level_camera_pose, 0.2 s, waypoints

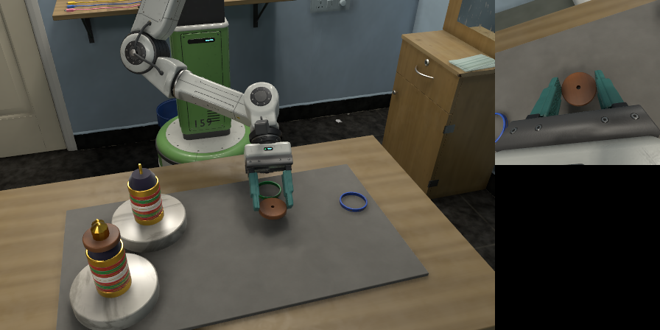R 47 606 709, 9 57 -81, -99 0 -10, 56. Base. Camera 669, 0 58 81, 100 1 0
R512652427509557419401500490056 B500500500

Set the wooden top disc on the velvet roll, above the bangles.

R502642427506557418400500493046
